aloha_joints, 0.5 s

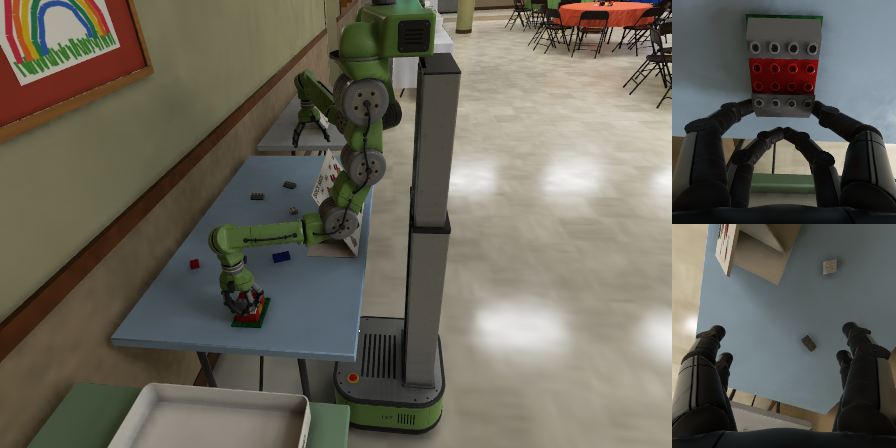R joints 46 -20 80 53 118 150 47, 360 -487 1043, 0 0 -100, 90 43 0, 126, tips 18 -74 147, 18 74 147, -18 74 147, -18 -74 147. L joints 20 -1 15 81 141 117 122, 437 329 833, 0 0 -100, -100 -2 0, 57, tips 18 35 146, 18 -38 146, -18 -5 147, -18 5 147. Torso joints 831. Base. Camera 0 1152 1680, 14 -83 -54, -99 -13 -6
[0.355, -0.019, 0.263, 1.411, 2.463, 2.034, 2.128, 0.45, 0.018, 0.035, 0.146, 0.018, -0.038, 0.146, -0.018, -0.005, 0.147, -0.018, 0.005, 0.147, 0.805, -0.346, 1.393, 0.933, 2.068, 2.614, 0.812, 1.00, 0.018, -0.074, 0.147, 0.018, 0.074, 0.147, -0.018, 0.074, 0.147, -0.018, -0.074, 0.147, 0.831, 0.000, 0.000, 0.000]

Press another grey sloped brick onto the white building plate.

[0.356, -0.001, 0.230, 1.380, 2.502, 1.965, 2.173, 0.33, 0.018, 0.009, 0.139, 0.018, -0.001, 0.134, -0.018, 0.029, 0.123, -0.018, -0.031, 0.122, 0.800, -0.341, 1.391, 0.930, 2.066, 2.614, 0.817, 1.00, 0.018, -0.074, 0.147, 0.018, 0.074, 0.147, -0.018, 0.074, 0.147, -0.018, -0.074, 0.147, 0.831, 0.000, 0.000, 0.000]
